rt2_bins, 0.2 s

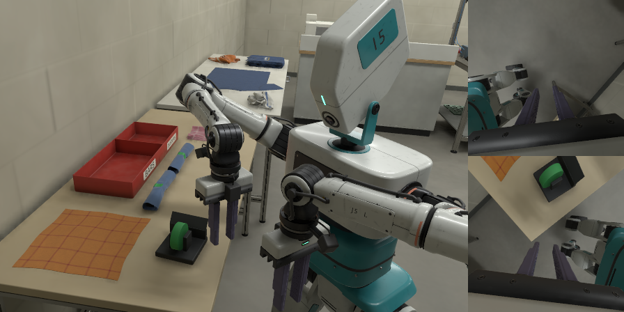R 366 -93 187, 0 0 -100, -100 1 0, 34. L 366 146 187, 0 0 -100, 100 0 0, 34. Base. Camera 817 564 770, -53 -74 -42, -82 56 5

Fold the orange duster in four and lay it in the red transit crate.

0 128 128 128 128 128 128 187 128 128 128 128 128 128 187 136 127 102
